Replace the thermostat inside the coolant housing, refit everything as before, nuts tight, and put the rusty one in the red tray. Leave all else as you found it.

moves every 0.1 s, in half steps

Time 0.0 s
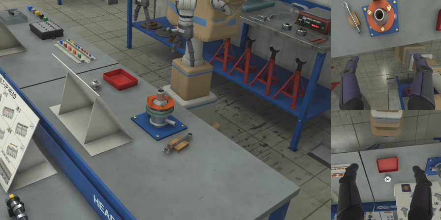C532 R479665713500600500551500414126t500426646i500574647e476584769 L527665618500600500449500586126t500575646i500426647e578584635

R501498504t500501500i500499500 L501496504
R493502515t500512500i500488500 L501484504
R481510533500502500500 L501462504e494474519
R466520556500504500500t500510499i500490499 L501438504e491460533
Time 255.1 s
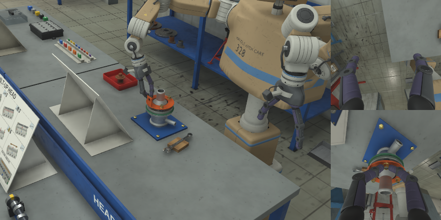C532 R494707605532594487538500592010t500487646i500514647e501616656 L586645463500600500450500586126t500575646i500426647e636572490

Rt500496500i500504500
R502486502t500489499i500510499
R504466503t500477500i500523500
R505444513501500504500t500479500i500521500
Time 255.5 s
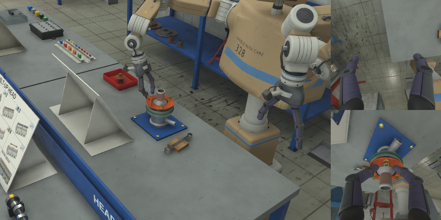C532 R494703605531594487538500592042t500470646i500529647e501614657 L586645463500600500450500586126t500575646i500426647e636572490

R508426530505500513500i500514500
R510416549510500520500t500495500
R512418564511500525500
R512424570513500527500
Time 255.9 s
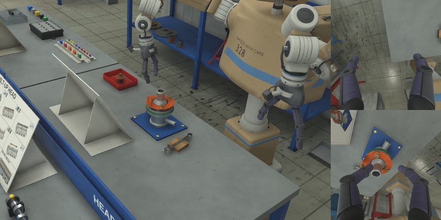C532 R496686616516598492539501592059t500462646i500538646e505603668 L586645463500600500450500586126t500575646i500426647e636572490

R513430568513500527500e530444545
R511440555512500523500e531444529
R508456540509500516500e525456515
R505472526506500509500
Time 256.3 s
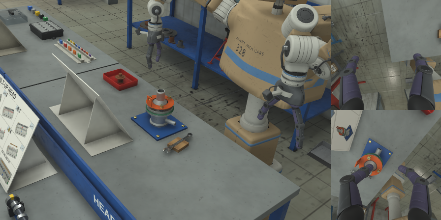C532 R497676626500600499539501592059t500462646i500538646e511592677 L586645463500600500450500586126t500575646i500426647e635572490

hold
hold
hold
R504498503
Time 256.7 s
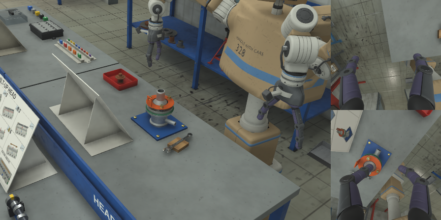C532 R497675627500600500539500592059t500462646i500538646e512591677 L586645463500600500450500586126t500575646i500426647e635572490

hold
hold
hold
hold
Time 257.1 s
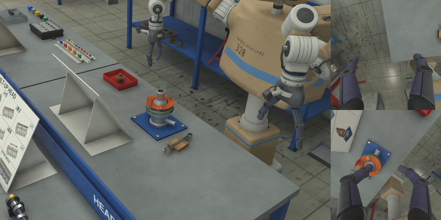C532 R497675627500600500539500592059t500462646i500538646e512591677 L586645463500600500450500586126t500575646i500426647e636572490

hold
hold
hold
hold
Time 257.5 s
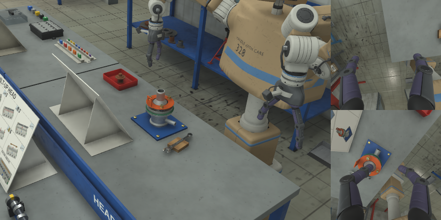C532 R497675627500600500538500592059t500462646i500538646e512591677 L586645463500600500450500586126t500575646i500426647e635572490

done
